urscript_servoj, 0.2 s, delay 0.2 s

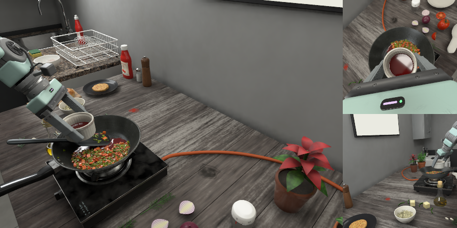R joints -3 32 -29 -2 -27 -31 -80, 702 338 218, 44 -35 -83, -63 -78 0, 89. Torso joints 364. Base. Camera 549 -238 608, 54 64 -55, 75 -66 -2
servoj([-0.0482, 0.5672, -0.5119, -0.0282, -0.4762, -0.5432, -1.4039])
rq_move(50)
set_torso([0.364])
set_base([0.000, 0.000, 0.0000])

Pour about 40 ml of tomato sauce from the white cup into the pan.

servoj([-0.0506, 0.5673, -0.5104, -0.0278, -0.4758, -0.5437, -1.4055])
rq_move(81)
set_base([0.000, 0.000, 0.0001])
